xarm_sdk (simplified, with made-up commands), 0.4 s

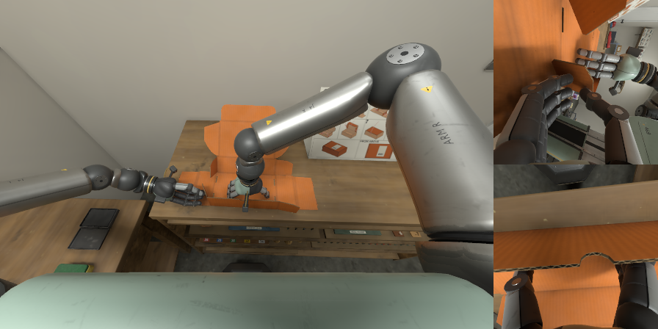R 418 -3 19, 13 2 -99, 4 100 3, 126, tips 0 -76 144, 23 73 147, 0 74 146, -23 74 146. L 398 176 51, -6 -92 -38, -2 -38 93, 10, tips 0 15 145, 23 -13 147, 0 -13 147, -23 -13 147. Base. Head 0 53. Camera 125 2 596, 60 0 -80, 0 -100 0
right.set_servo_cartesian([417.7, -2.8, 19.1, 178.5, 7.6, 177.4])
right.set_gripper_position(850)
right.move_thumb(0.0, -75.6, 144.5)
right.move_index(23.0, 73.2, 147.0)
right.move_middle(0.0, 74.0, 146.1)
right.move_ring(-23.0, 73.6, 146.4)
left.set_servo_cartesian([398.3, 175.9, 50.6, 112.2, 0.4, -3.5])
left.set_gripper_position(69)
left.move_thumb(0.0, 15.1, 145.4)
left.move_index(23.0, -13.2, 146.6)
left.move_middle(0.0, -12.8, 146.7)
left.move_ring(-23.0, -13.2, 147.0)
base.move(0.0, 0.0, 0.0)
head.move(0.1, 52.7)

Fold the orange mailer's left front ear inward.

right.set_servo_cartesian([417.2, -5.2, 5.9, 180.6, 8.1, 177.7])
right.move_thumb(0.0, -73.3, 145.2)
right.move_index(23.0, 65.2, 149.9)
right.move_middle(0.0, 74.1, 146.1)
right.move_ring(-23.0, 73.6, 146.8)
left.set_servo_cartesian([431.4, 130.0, 50.2, 112.2, 0.3, -3.3])
left.set_gripper_position(73)
left.move_thumb(0.0, 14.9, 144.7)
left.move_index(23.0, -13.5, 147.1)
left.move_middle(0.0, -12.7, 147.0)
left.move_ring(-23.0, -13.8, 146.8)
